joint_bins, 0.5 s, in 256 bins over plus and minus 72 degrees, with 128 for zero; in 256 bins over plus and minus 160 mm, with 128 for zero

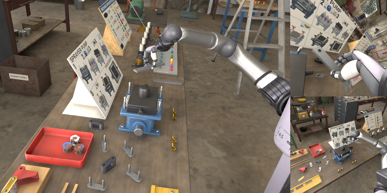R joints 136 63 59 82 -110 -95 74, 517 -439 204, 0 -1 -100, 42 -91 1, 19, tips 13 23 104, 20 55 105, 5 55 105, -8 36 46. Torso joints 698. Base. Camera 806 553 677, -23 -82 -52, -97 22 8

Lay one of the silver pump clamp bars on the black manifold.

119 105 127 109 137 111 161 13 128 128 128 128 128 128 128 128 128 128 128 128 128 128 128 128
